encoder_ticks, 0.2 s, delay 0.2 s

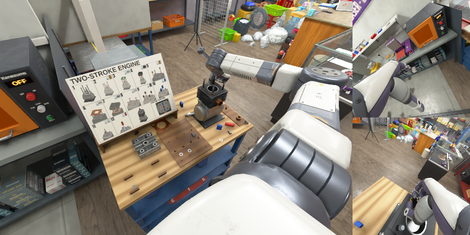R joints 8 83 -16 90 43 -74 109, 475 -682 202, 28 -1 -96, -6 -100 0, 4, tips 20 32 105, 20 58 100, 7 44 63, -10 43 56, -22 42 51. L joints -7 88 55 110 93 -100 19, 394 466 516, 0 0 -100, -100 0 0, 96, tips 15 12 123, 21 -106 124, 4 -106 125, -13 -107 122, -28 -104 102. Torso joints 774. Base. Head -44 47. Camera 107 -57 686, 49 -47 -73, -70 -72 0
2137,2994,1870,3069,2540,1203,3285,4,20,32,105,20,58,100,7,44,63,-10,43,56,-22,42,51,1969,3054,2670,3298,3102,906,2263,96,15,12,123,21,-106,124,4,-106,125,-13,-107,122,-28,-104,102,774,0,0,2048,1546,2582

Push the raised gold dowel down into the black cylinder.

2143,2997,1873,3074,2541,1193,3281,3,20,32,105,20,56,99,7,45,64,-10,43,56,-22,42,51,1968,3052,2669,3299,3100,907,2262,96,15,12,123,21,-106,124,4,-106,125,-13,-107,122,-28,-104,102,775,0,0,2048,1547,2582
